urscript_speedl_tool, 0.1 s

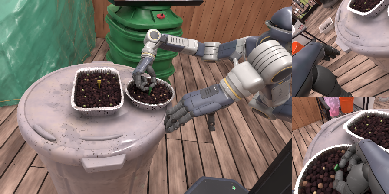R 63 459 668, 41 74 -53, -79 1 -61, 1, tips 17 34 107, 19 56 108, 7 44 67, -10 41 60, -21 40 54. L 158 364 385, 0 100 0, 100 0 -5, 96, tips 15 12 123, 21 -106 124, 4 -106 125, -13 -107 122, -28 -104 102. Camera 1327, 6 59 80, 99 -11 0

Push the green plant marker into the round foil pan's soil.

speedl(in_tool([0.000, 0.000, 0.000, 0.00, 0.00, 0.00]), a=5) # right
rq_move(255) # right
set_thumb([0.000, 0.000, 0.000]) # right
set_index([0.000, 0.000, 0.000]) # right
set_middle([0.000, 0.000, 0.000]) # right
set_ring([0.000, 0.000, 0.000]) # right
set_little([0.000, 0.000, 0.000]) # right
speedl(in_tool([0.000, 0.000, 0.000, 0.00, 0.00, 0.00]), a=5) # left
rq_move(0) # left
set_thumb([0.000, 0.000, 0.000]) # left
set_index([0.000, 0.000, 0.000]) # left
set_middle([0.000, 0.000, 0.000]) # left
set_ring([0.000, 0.000, 0.000]) # left
set_little([0.000, 0.000, 0.000]) # left
